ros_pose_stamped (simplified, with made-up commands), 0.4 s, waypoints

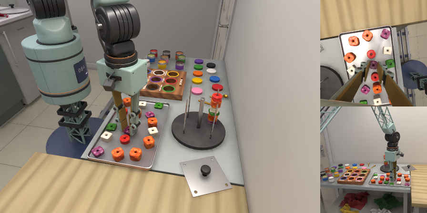R 570 -479 893, 0 0 -100, -95 31 0, 29. Camera 768 -981 1365, -14 79 -59, 98 18 1
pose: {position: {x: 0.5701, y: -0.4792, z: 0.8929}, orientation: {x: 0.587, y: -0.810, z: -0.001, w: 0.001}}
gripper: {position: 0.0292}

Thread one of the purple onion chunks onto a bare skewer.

pose: {position: {x: 0.5748, y: -0.4793, z: 0.9217}, orientation: {x: 0.572, y: -0.820, z: -0.001, w: 0.001}}
gripper: {position: 0.0258}
